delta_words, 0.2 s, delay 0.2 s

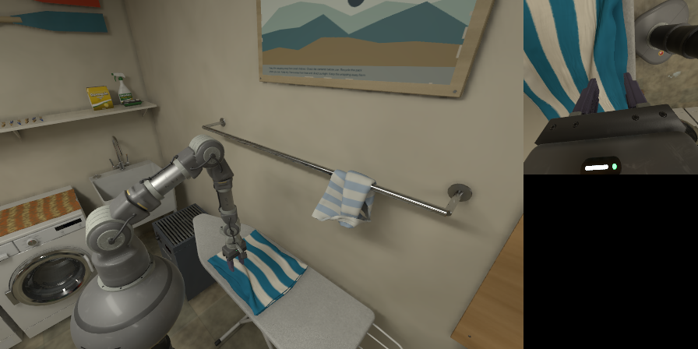R -142 840 747, 0 100 0, -73 1 -68, 46. Camera 1831, -2 46 89, 100 3 0

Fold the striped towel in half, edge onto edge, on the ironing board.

R left 3 away 6 tipaway 0
